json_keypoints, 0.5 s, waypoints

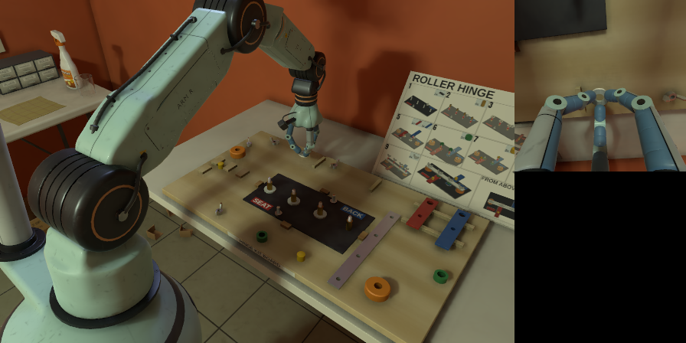R 614 60 65, 1 0 -100, 62 79 0, 16, tips 0 -16 146, 15 7 146, -14 8 146. Base. Camera -188 -453 650, 62 54 -57, 64 -77 -4
{"arm": {"points": [612.9, 59.9, 185.4, 602.3, 45.2, 65.4, 624.8, 73.9, 65.4], "thumb": [0.0, -16.0, 145.9], "index": [14.7, 7.3, 146.3], "middle": [-14.3, 7.7, 146.3]}, "base": [0.0, 0.0, 0.000]}

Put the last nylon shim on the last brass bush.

{"arm": {"points": [553.6, -21.9, 218.5, 547.4, -30.7, 98.5, 560.8, -13.7, 98.6], "thumb": [0.0, -8.8, 142.7], "index": [2.6, 1.9, 140.3], "middle": [-2.5, 1.8, 140.3]}, "base": [-0.2, 0.1, 0.000]}
